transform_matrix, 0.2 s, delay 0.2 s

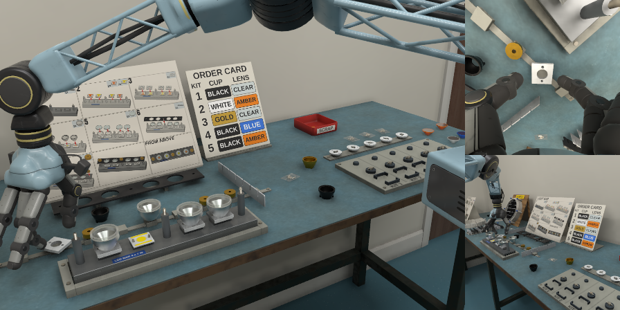R 538 765 850, -3 2 -100, -78 63 3, 56, tips 0 -44 176, 30 124 157, 0 35 178, -30 125 157. Base. Camera -289 663 1308, 88 -28 -39, -32 -95 -4
matrix: -0.625 -0.780 -0.028 0.538 -0.780 0.625 0.017 0.765 0.004 0.032 -0.999 0.850; gripper: 0.056; thumb: 0.000 -0.044 0.176; index: 0.030 0.124 0.157; middle: 0.000 0.035 0.178; ring: -0.030 0.125 0.157
base: 0.000 0.000 0.000

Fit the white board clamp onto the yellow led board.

matrix: -0.625 -0.780 -0.027 0.538 -0.780 0.625 0.018 0.765 0.003 0.032 -0.999 0.845; gripper: 0.053; thumb: 0.000 -0.040 0.176; index: 0.030 0.125 0.157; ring: -0.030 0.124 0.157
